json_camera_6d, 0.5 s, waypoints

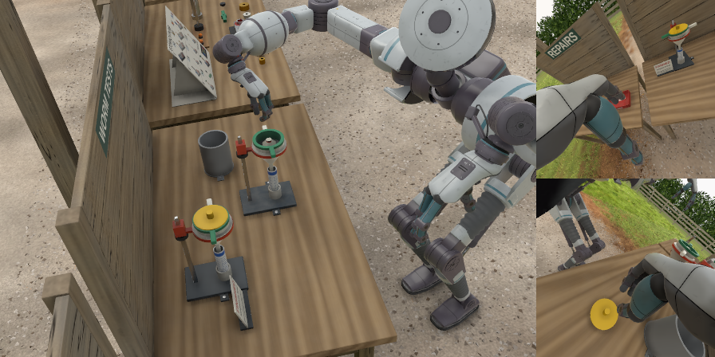R -27 -236 1911, 12 76 64, 60 46 -66, 27, tips 21 34 153, 33 81 155, 9 82 154. L 376 87 1133, 10 74 66, 87 -38 30, 119, tips 21 14 152, 30 -130 154, 6 -130 154. Base. Camera 1219, -10 -74 -66
{"right": {"position": [-0.027, -0.236, 1.911], "rotation": [0.790, -0.465, 0.399, 0.600, 0.455, -0.657], "gripper": 0.027, "thumb": [0.021, 0.034, 0.153], "index": [0.033, 0.081, 0.155], "middle": [0.009, 0.082, 0.154]}, "left": {"position": [0.376, 0.087, 1.133], "rotation": [-0.476, -0.549, 0.687, 0.874, -0.383, 0.299], "gripper": 0.119, "thumb": [0.021, 0.014, 0.152], "index": [0.030, -0.130, 0.154], "middle": [0.006, -0.130, 0.154]}, "base": [0.000, 0.000, 0.000]}

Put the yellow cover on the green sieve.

{"right": {"position": [-0.020, -0.183, 1.968], "rotation": [0.824, -0.433, 0.365, 0.557, 0.505, -0.659], "gripper": 0.026, "thumb": [0.022, 0.035, 0.153], "index": [0.033, 0.081, 0.155], "middle": [0.009, 0.082, 0.154]}, "left": {"position": [0.376, 0.087, 1.133], "rotation": [-0.476, -0.548, 0.688, 0.874, -0.384, 0.298], "gripper": 0.119, "thumb": [0.021, 0.014, 0.152], "index": [0.030, -0.130, 0.154], "middle": [0.006, -0.130, 0.154]}, "base": [0.000, 0.000, 0.000]}
